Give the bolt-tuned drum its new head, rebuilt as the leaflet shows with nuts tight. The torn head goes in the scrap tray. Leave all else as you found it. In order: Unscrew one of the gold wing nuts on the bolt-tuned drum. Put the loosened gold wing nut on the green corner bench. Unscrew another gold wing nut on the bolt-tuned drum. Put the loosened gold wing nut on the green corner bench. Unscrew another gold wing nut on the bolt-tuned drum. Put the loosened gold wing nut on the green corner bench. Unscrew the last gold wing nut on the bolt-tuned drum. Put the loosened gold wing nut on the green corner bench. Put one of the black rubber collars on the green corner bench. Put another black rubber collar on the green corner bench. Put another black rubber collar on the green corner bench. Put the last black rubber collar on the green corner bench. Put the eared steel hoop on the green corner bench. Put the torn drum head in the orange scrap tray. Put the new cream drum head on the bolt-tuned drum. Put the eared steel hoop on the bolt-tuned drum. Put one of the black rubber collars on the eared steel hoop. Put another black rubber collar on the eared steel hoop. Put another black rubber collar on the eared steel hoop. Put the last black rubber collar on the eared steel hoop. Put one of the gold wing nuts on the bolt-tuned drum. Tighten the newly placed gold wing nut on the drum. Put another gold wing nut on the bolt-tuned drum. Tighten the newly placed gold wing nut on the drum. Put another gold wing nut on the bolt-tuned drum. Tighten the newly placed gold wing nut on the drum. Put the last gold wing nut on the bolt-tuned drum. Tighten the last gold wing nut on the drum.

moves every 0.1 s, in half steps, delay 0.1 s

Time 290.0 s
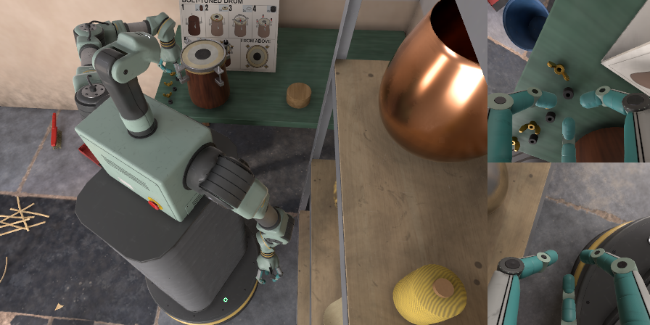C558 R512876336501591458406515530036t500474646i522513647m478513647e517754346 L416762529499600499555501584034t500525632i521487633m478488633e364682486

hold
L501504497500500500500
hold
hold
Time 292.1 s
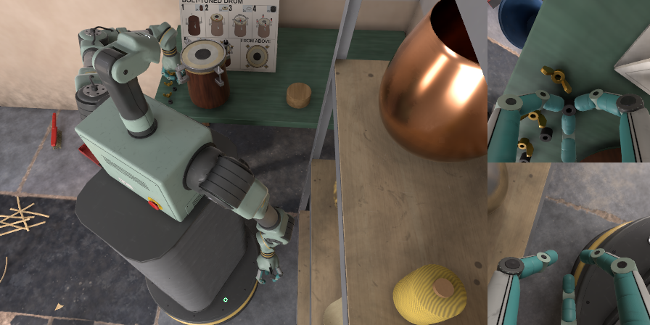C558 R512876336501591458406515530036t500474646i522513647m478513647e517754346 L415768529499600500554501584015t500517631i513493632m488493632e365685486

L501482497i495503497m506503497
Li495502498
hold
hold
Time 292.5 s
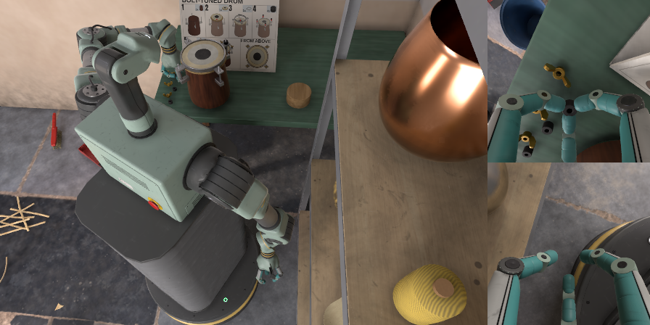C558 R512876336501591458406515530036t500474646i522513647m478513647e517754346 L415765529499600500554501584013t500517631i513494631m488494632e364684486

L499472498502494499500
L499446498502488499500
L499410498502482499500
L501388497500478500500
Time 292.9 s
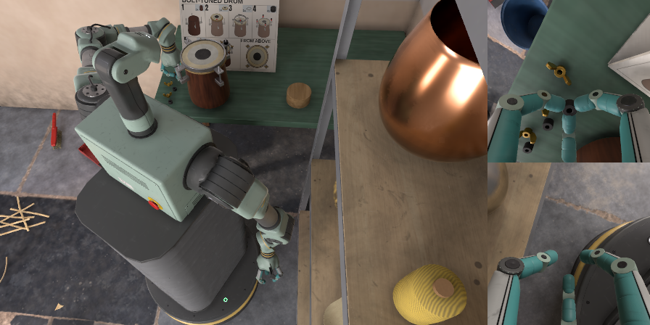C558 R511876336501591458406515530036t500474646i522513647m478513647e517754346 L415760529500600500551500586013t500517631i513494632m488494632e362680486

L501372497500474500500
L502368495500472500500
L501368491500472500500
L506368487500474500500
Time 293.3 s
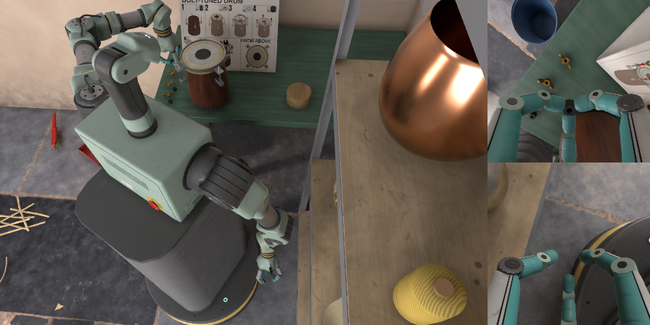C558 R512876336501591458406515530036t500474646i522513647m478513647e517754346 L415739529500600501537499593013t500517631i513494632m488494632e360671485

L509368478498474501500
L514372467498474501500
L521382447498472501500
L528396430500472500500
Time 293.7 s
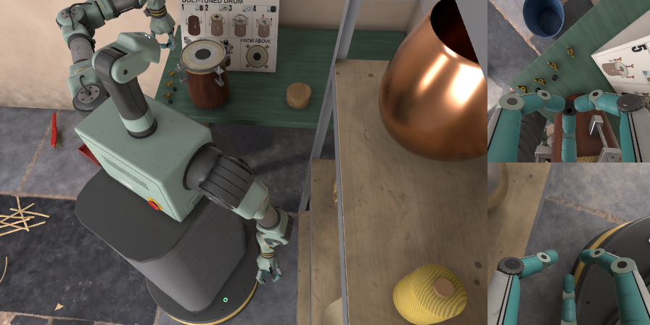C558 R512876336501591458406515530036t500474646i522513647m478513647e517754346 L417717525500600500521500598013t500517631i512494632m488494632e359661485

L536422408500472500500
L542448393500474500500
L546474383498474501500
L546490383498474501500
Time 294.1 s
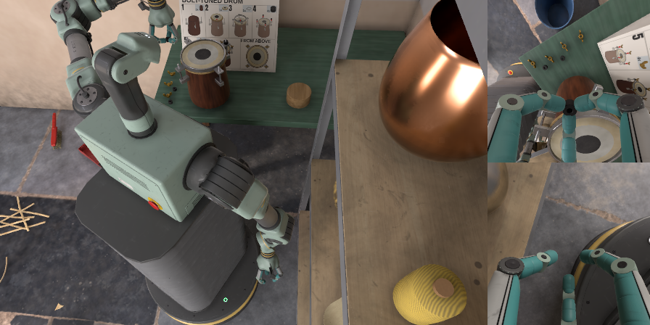C558 R512876336501591458406515530036t500474646i522513647m478513647e517754346 L423704509500600501505499600013t500517631i512494632m488494632e359658484

L543500390498476501500
L538504407500480500500
L528512430499484498500
L517516453497490499500
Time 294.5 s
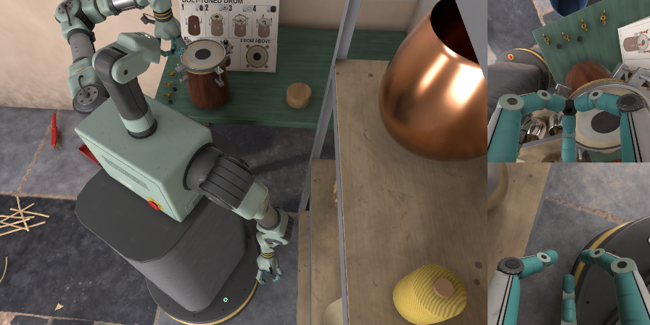C558 R512876336501591458406515530036t500474646i522513647m478513647e517754346 L431704491500600501491499600013t500517631i512494632m488494632e363659486

L508514476497494499500
L503506490
hold
hold
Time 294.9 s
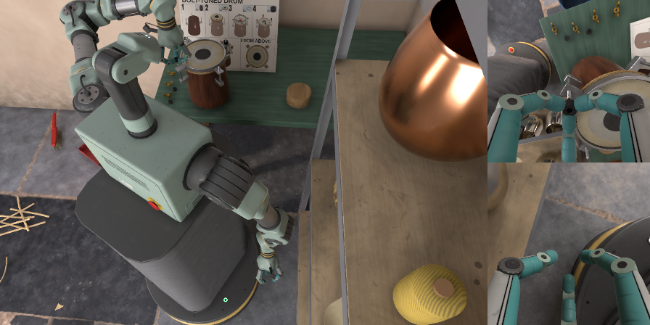C558 R512876336501591458406515530036t500474646i522513647m478513647e517754346 L432707487500600500487500599013t500517631i512494632m488494632e363661487

hold
L500504496
L500510496
L500516496t500497499i494502496m505502497
L499514498
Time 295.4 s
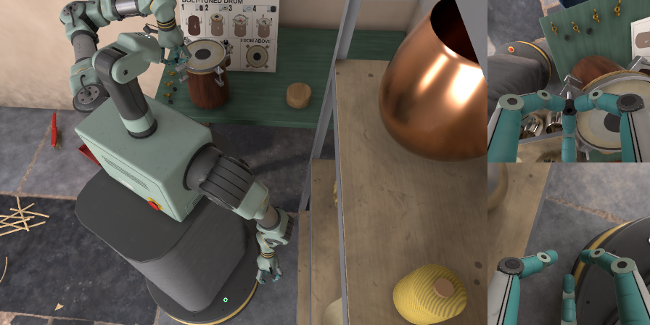C558 R512876336501591458406515530036t500474646i522513647m478513647e517754346 L432708487500600500487500599013t500517631i512494632m488494632e363662487

L499514498
L499510498
L501506497
hold
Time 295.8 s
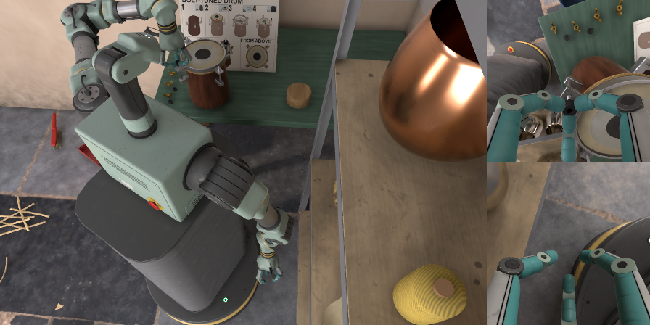C558 R512876336501591458406515530036t500474646i522513647m478513647e517754346 L432711487500600500487500599013t500516632i512493631m488494632e363663487

hold
hold
L499508498
L499520496
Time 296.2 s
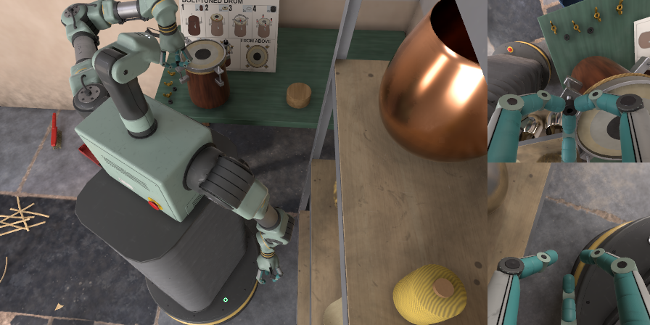C558 R512876336501591458406515530036t500474646i522513647m478513647e517754346 L433711487500600500487500599013t500516632i512493631m488494632e363664487

L499524496
L499518498
hold
L501502497
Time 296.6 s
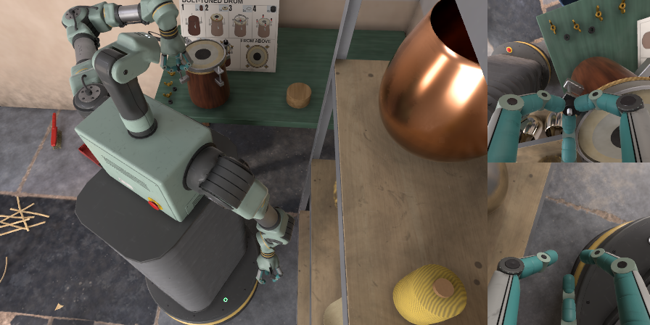C558 R512876336501591458406515530036t500474646i522513647m478513647e517754346 L432715487500600500487500599013t500516632i512493631m488494632e363666487

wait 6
L499498496
hold
hold
hold
Lt500498499i497501499m503501499
Lt500499500i499500500m501500500
Lt500502500i501499500m499499500
Lt500503500i502499500m498499500
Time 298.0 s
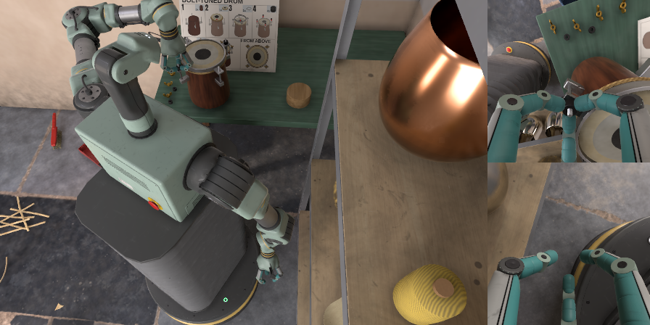C558 R512876336501591458406515530036t500474646i522513647m478513647e517754346 L432715487500600500487500599015t500517632i513493632m487493632e363666487

Lt500504500i503498500m497498500
Lt500507500i508495500m491495500
L501496497501500502500m492495500
Lt500504501i505497501
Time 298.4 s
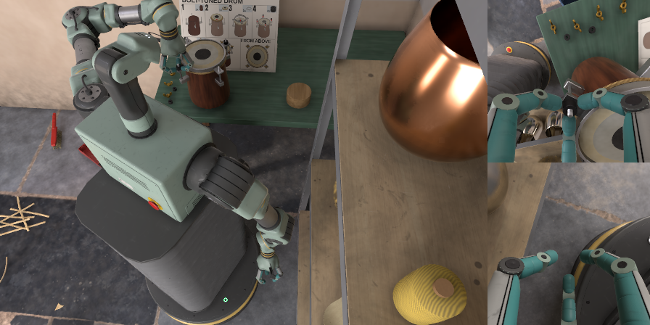C558 R512876336501591458406515530036t500474646i522513647m478513647e517754346 L432715487500600500487500599029t500524632i519489632m481489632e363666487

hold
L499498498i501499501
L499486498
L499464498
L490446514500510500500
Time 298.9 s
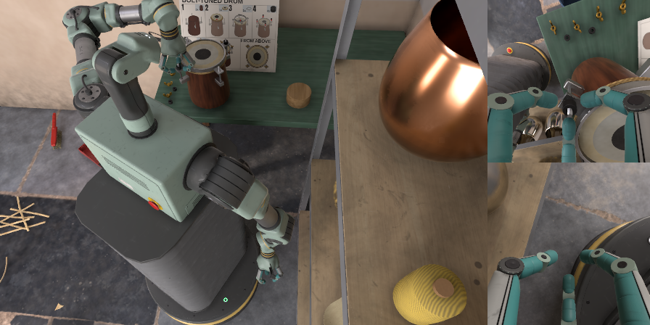C558 R512876336501591458406515530036t500474646i522513647m478513647e517754346 L432714487499600500487500599034t500525633i521488633m478488632e363665487

L470440541500526500500
L449448570500542500500
L434458588500550500500
L432486593500554500500
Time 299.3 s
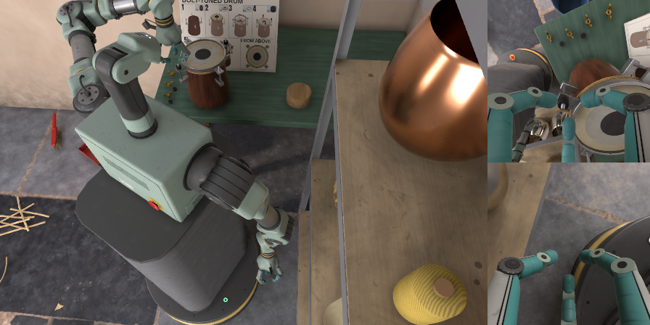C558 R512876336501591458406515530036t500474646i522513647m478513647e517754346 L427705495500600500503500600034t500525633i521487633m478488632e358659484

L439524589500554500500
L452566571500548500500
L465596549500534500500
L477612530503520501500
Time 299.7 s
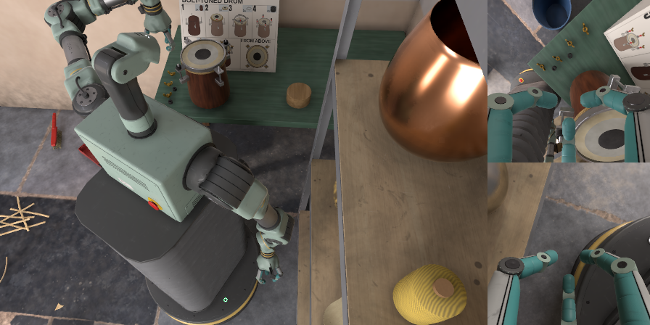C558 R512876336501591458406515530036t500474646i522513647m478513647e517754346 L417711510500600499533501594034t500525633i521487633m478488632e353661482

L487620516
L494624507e498546501
L498624501
L499624498
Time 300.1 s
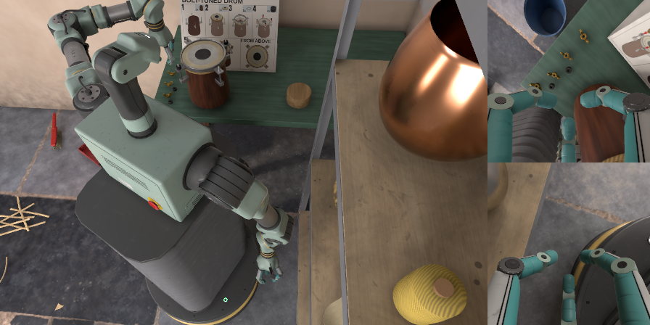C558 R511876336501591458406515530036t500474646i522513647m478513647e517754346 L414732513499600500539501592034t500525633i521487633m478488632e352670482

L500622496
L499612498
L499600498
L499580498
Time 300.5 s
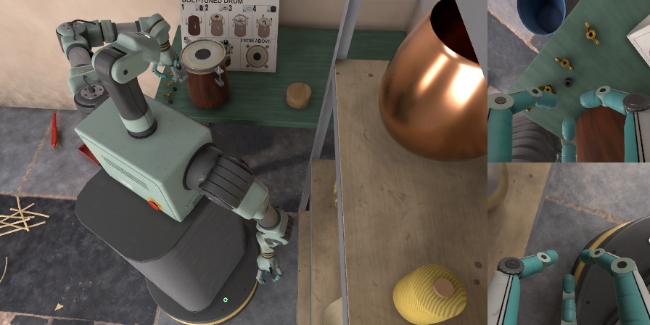C558 R512876336501591458406515530036t500474646i522513647m478513647e517754346 L414754513499600500539501592034t500525633i521487633m478488632e354678482

L500562496
L501538497
hold
hold
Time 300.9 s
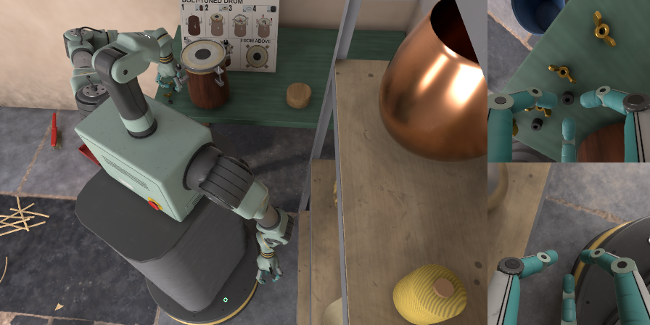C558 R511876336501591458406515530036t500474646i522513647m478513647e517754346 L414765513499600500539500592034t500525633i521487633m478488632e356683482

hold
hold
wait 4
L497504497499510498500t500491500i493504500m507504501
L496512495499518498500t500498499i499501499m501500500
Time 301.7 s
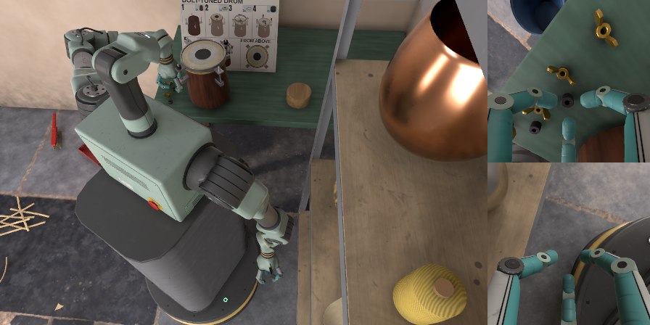C558 R512876336501591458406515530036t500474646i522513647m478513647e517754346 L414765513500600500540500592031t500524633i520488633m479488632e355683482

L494518496t500497498i496503498m504502498
L496518495500508500500t500497500i496503500m505503500
L499512496t500497501i497502501m504502501
Lt500497501i497502501m503502501
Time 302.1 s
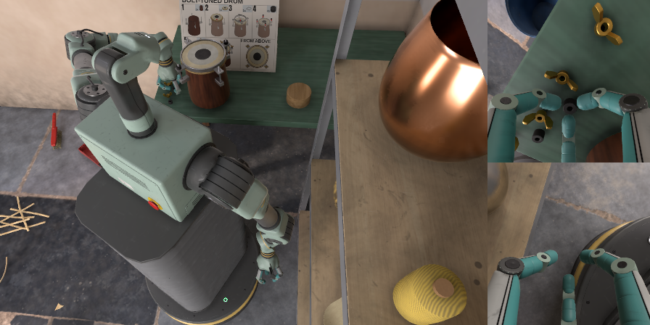C558 R511876336501591458406515530036t500474646i522513647m478513647e517754346 L413769513500600499546501589020t500519632i516491632m484491633e355684482

Lt500496500i497501500m503502500
Lt500499499i498501499m502501499
L501492497t500497498i495503497m505503497
L501486497t500497498i495503497m506503497
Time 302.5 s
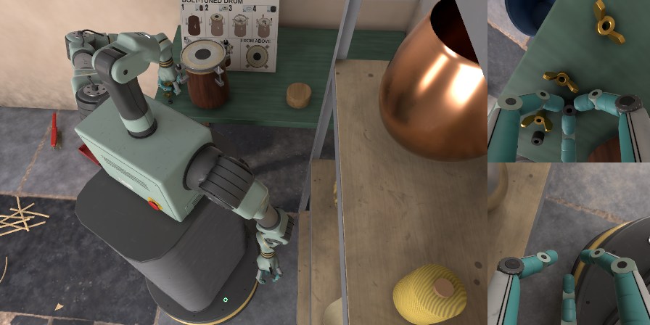C558 R512876336501591458406515530036t500474646i522513647m478513647e517754346 L413769513500600500546500589015t500517632i513493632m487492632e355684482

L501478497t500498499i497501498m503502498
L501476497i498501499
L499480498t500498499i497501499
Lm503502498
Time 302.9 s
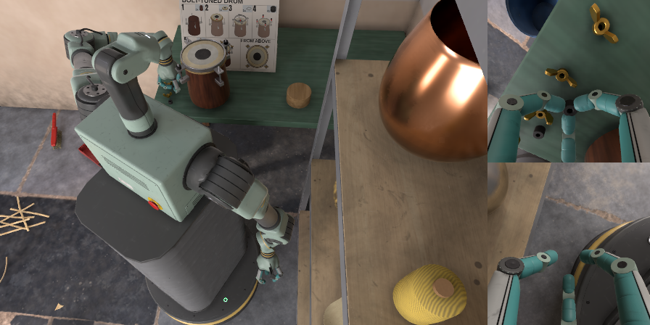C558 R512876336501591458406515530036t500474646i522513647m478513647e517754346 L413766513500600500546500589014t500516632i512493631m487493632e355683482

Li497502498
hold
hold
L501472497m504503498
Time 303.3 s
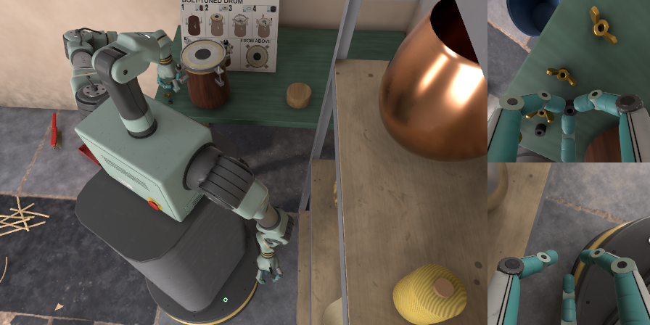C558 R512876336501591458406515530036t500474646i522513647m478513647e517754346 L413765513500600500546500589013t500516632i512493631m487493632e355683482

L501444497t500497498
L501406497
L501384497500498500500i496502498
L501368497
